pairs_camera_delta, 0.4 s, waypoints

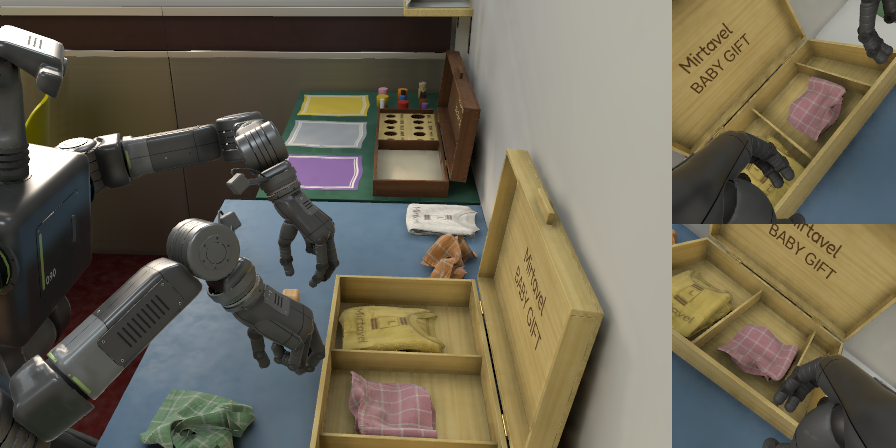R -75 190 913, -10 83 55, 100 8 6, 33, tips 15 23 124, 23 71 125, 6 71 125, -10 40 66, -22 39 59. L -56 84 1111, -12 90 43, -90 -27 33, 33, tips 15 -23 124, 23 -71 126, 7 -71 126, -10 -40 66, -21 -39 59. Base. Camera 1561, -1 -88 -47

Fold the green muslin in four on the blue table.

R: position x=+3 y=+0 z=+2 rotation rx=-0.1 ry=-0.1 rz=+0.1 grip=+1 thumb thumb_x=+0 thumb_y=-1 thumb_z=+0 index index_x=+0 index_y=+0 index_z=+0 middle middle_x=+0 middle_y=+0 middle_z=+0 ring ring_x=+0 ring_y=+0 ring_z=+0 little little_x=+1 little_y=+0 little_z=-1 | L: position x=+3 y=+0 z=+2 rotation rx=-0.1 ry=-0.1 rz=+0.1 grip=+1 thumb thumb_x=+0 thumb_y=+0 thumb_z=+0 index index_x=+0 index_y=+0 index_z=+0 middle middle_x=+0 middle_y=-1 middle_z=+0 ring ring_x=+0 ring_y=+0 ring_z=+0 little little_x=+0 little_y=+0 little_z=+0 | base forward=-23 left=-11 turn_left=+0.0
